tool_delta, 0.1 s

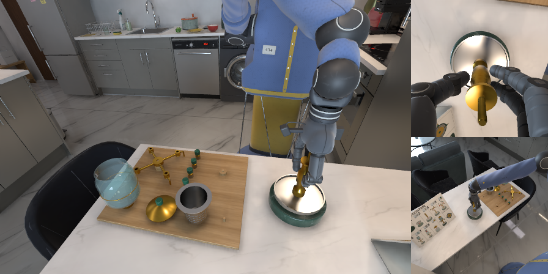R 241 424 388, -1 100 1, 19 -1 98, 31, tips 0 -27 176, 15 26 178, -15 26 178. Base. Camera 1343, -4 59 81, 100 7 0

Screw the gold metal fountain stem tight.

R499500500501499447501t500501500i500500500m500499500 B500500500
